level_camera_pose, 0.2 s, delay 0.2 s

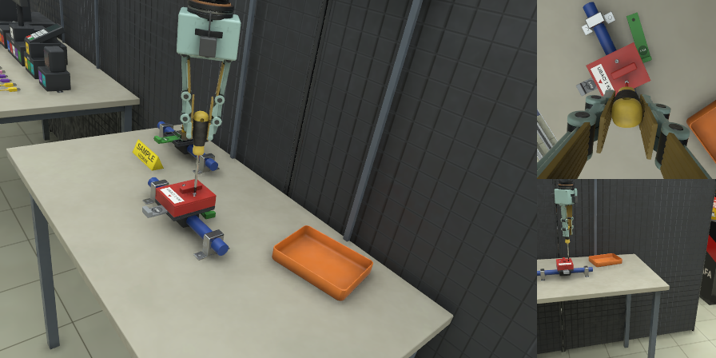R -94 375 904, 0 100 0, 99 0 12, 32. Base. Camera 651, 7 47 88, 99 -16 0
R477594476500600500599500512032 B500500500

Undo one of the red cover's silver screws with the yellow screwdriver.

R476594476500600500585500448000
